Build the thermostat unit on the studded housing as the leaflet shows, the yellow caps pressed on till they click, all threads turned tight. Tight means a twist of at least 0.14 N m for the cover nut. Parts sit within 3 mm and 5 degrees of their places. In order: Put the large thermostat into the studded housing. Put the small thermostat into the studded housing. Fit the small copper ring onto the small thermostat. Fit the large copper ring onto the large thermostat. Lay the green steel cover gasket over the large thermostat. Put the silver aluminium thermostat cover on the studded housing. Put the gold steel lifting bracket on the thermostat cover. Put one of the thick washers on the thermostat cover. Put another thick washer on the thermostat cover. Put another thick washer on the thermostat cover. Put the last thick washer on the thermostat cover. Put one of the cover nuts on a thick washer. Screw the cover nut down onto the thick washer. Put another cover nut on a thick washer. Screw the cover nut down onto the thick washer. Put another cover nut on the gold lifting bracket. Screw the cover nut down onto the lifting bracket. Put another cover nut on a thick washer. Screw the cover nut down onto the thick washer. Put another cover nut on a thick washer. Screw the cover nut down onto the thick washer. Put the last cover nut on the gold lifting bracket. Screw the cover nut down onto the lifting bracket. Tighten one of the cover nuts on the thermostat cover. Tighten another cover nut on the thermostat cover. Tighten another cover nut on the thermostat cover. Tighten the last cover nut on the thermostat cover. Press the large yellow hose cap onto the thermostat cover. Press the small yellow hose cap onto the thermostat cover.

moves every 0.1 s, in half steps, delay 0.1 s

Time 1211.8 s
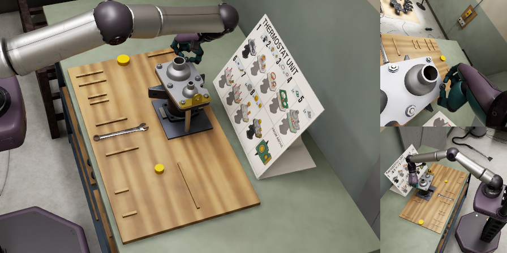C549 R511779561504600505417501556010t516529607i518563608m506545563r490543556l478542551e464699501

Rm500498508r500497505l501498506
R499498499500500500500m500500506r500498505l500499503
Rt500501500m500501505r500500504l501498503
Rr500501503l501499503
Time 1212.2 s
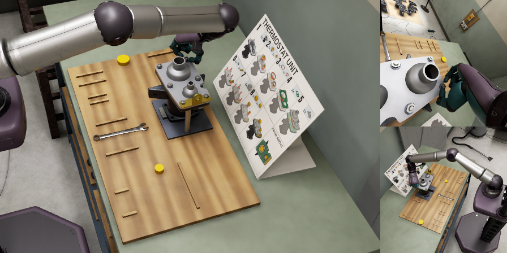C549 R511779561504600506415500553010t517529606i518564608m506543571r490540562l478540556e464700501

R504492487497506500500t500499500i500501499m500500502r500500502
R512480467494514500500t500499500m500500501r500500502
R520474450487528502500l500500501
R522478441483540503500r500499501l500500501
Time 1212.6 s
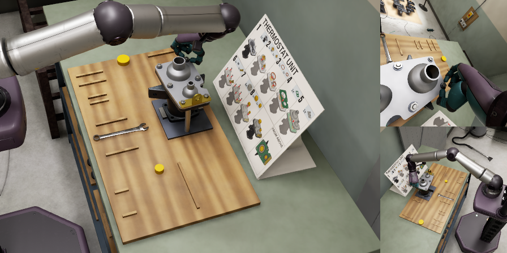C549 R513778559504600504418501557011t517529606i518565607m506544574r490541565l479539559e464699501

R524488440480548506500r500499501
R524494443479554508500
R524498443479552511500
R524502443480550509500
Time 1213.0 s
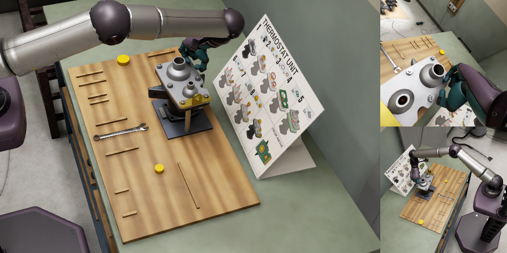C549 R517776548499600490439507579011t517529606i518565607m506544574r490540566l479539559e463694495

R520510453486540509500
R515518467492526506500
R505520483
hold
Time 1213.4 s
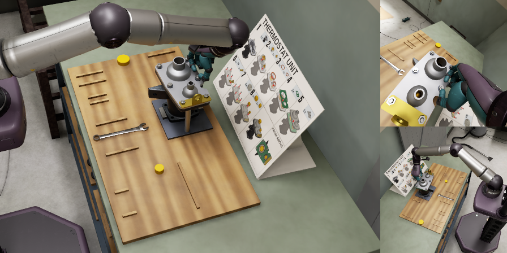C549 R520778541492599485453510588011t517529606i518565607m506544574r490540566l479539559e464695493

R497506497499500499500
hold
R499498499
hold
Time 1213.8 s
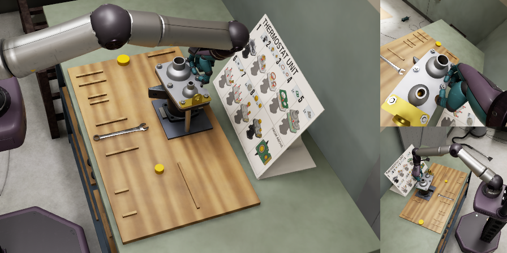C549 R520779541492598484454511588011t517529606i518565607m506544574r490540566l479539559e464695493

R499498499
Rt500501500
R499500499500502500500t500504499i500496499m500500499r500500499l500500499
R500502500500504500500t500502500i500497500m500500501r500501500l500501500
Rt501506498i501495498m500500499r500500499l500500499
Rt500502501i500497501m500500501r500500501l500500501
